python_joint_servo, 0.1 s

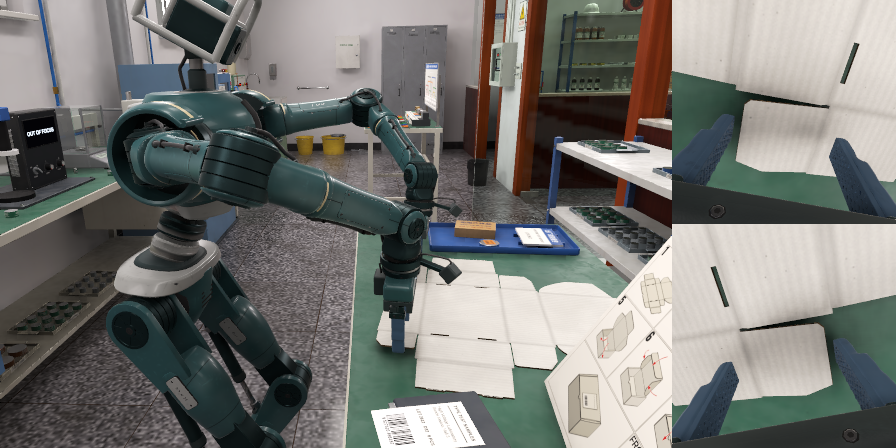R joints 98 45 -120 99 -83 59 -129, 466 -207 31, 1 14 -99, -4 -99 -14, 82. L joints 99 27 -122 91 105 -57 54, 481 107 30, -2 -13 -99, -4 -99 14, 82. Torso joints 362. Base. Camera 509 -1020 478, -18 94 -30, 98 18 -2
right.servo_j([1.711, 0.793, -2.088, 1.727, -1.441, 1.035, -2.244])
right.gripper.move(0.082)
left.servo_j([1.730, 0.470, -2.128, 1.583, 1.832, -0.988, 0.934])
left.gripper.move(0.082)
torso.move(0.362)
base.move(0.000, 0.000, 0.000)

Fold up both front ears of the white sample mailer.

right.servo_j([1.687, 0.782, -2.074, 1.715, -1.427, 1.012, -2.250])
left.servo_j([1.710, 0.466, -2.121, 1.576, 1.842, -0.955, 0.924])
